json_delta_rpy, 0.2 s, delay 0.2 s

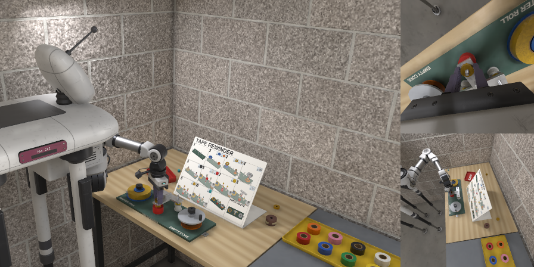R 569 -4 80, 0 0 -100, 29 96 0, 29. Base. Camera -455 -1160 996, 69 62 -36, 68 -73 3

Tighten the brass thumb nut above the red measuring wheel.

{"arm": {"grip": 0.39}}
